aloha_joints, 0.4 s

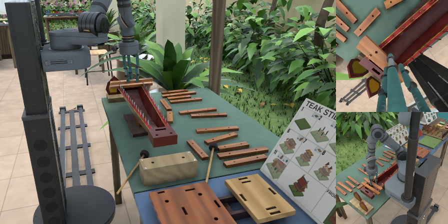R joints 40 -88 34 137 -21 8 65, 369 92 171, 5 0 -100, 0 -100 0, 41. Torso joints 855. Base. Camera 77 -1440 614, 28 88 -38, 95 -31 0
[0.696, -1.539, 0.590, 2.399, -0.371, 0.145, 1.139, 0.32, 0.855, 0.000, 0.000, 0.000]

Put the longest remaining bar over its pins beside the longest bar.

[0.692, -1.528, 0.614, 2.388, -0.367, 0.131, 1.134, 0.23, 0.855, 0.000, 0.000, 0.000]
